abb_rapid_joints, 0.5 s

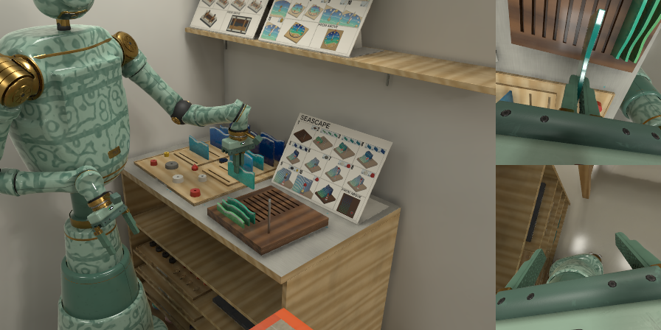R joints -30 7 -25 122 -1 -75 50, 248 -142 924, 49 -1 -87, -1 -100 1, 110. L joints 31 24 -25 89 84 -136 43, 460 262 1023, -1 0 -100, -51 -86 0, 6. Torso joints 530. Base. Camera 1010 -1096 1707, -32 85 -41, 93 36 1
T_ROB_R: MoveAbsJ [-30.4,6.8,-25.5,121.7,-0.6,-75.5,50.0], vmax, fine, tool0;
T_ROB_R: g_MoveTo 110.0;
T_ROB_L: MoveAbsJ [30.9,23.9,-24.7,88.6,84.3,-136.0,43.0], vmax, fine, tool0;
T_ROB_L: g_MoveTo 5.5;
Set_torso [530.0];
Set_base [0.0,0.0,0.0];

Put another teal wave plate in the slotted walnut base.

T_ROB_R: MoveAbsJ [-30.4,6.7,-25.5,121.7,-0.6,-75.5,50.0], vmax, fine, tool0;
T_ROB_L: MoveAbsJ [40.4,11.0,-32.1,68.0,69.1,-120.6,34.4], vmax, fine, tool0;
T_ROB_L: g_MoveTo 0.0;
